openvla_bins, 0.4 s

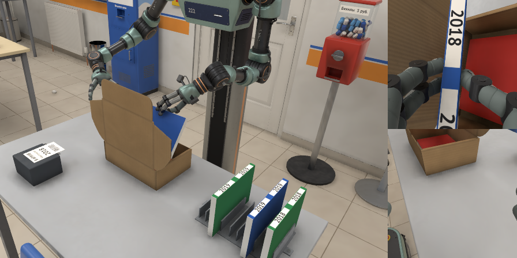R -393 -157 1441, 38 76 -52, -89 15 -44, 126, tips 0 -75 146, 12 74 147, -12 74 147. L -112 -63 1143, -83 55 11, 31 30 90, 11, tips 0 14 144, 12 -14 146, -12 -14 146. Base. Camera 732, 6 -87 -49

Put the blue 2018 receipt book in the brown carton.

128 128 128 128 128 128 255 128 128 128 128 128 128 128 128 128 109 130 140 114 145 141 0 128 129 129 128 128 128 128 128 128 128 128 128
